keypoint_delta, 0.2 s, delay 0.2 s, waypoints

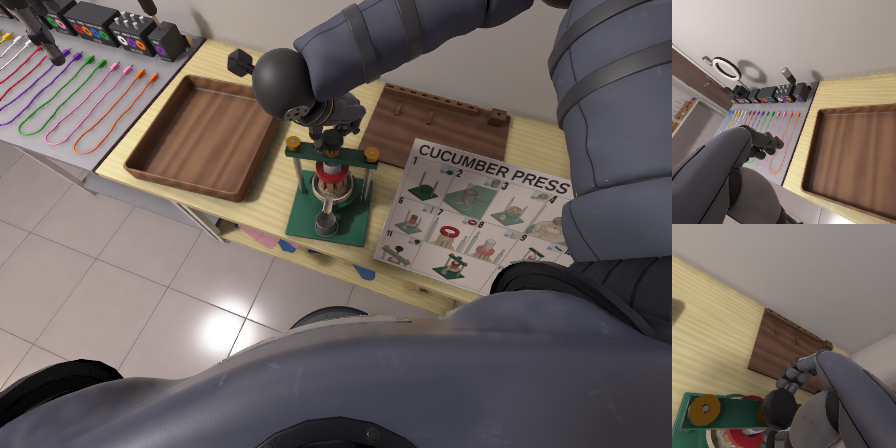R -9 418 365, 0 100 1, 58 0 81, 44, tips 15 16 124, 24 76 125, 6 76 125, -10 43 56, -22 41 51. L -367 223 375, 0 100 1, 46 0 -89, 96, tips 15 12 123, 21 -106 124, 4 -106 125, -13 -107 122, -28 -104 102. Base. Head -12 66. Camera 653, 0 91 41, 100 0 0

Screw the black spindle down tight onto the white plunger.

R500500501556499480447500515t500497500i500504500m500504500r500498506l501497505 L500500500498499497500500499 B500500500 E496497
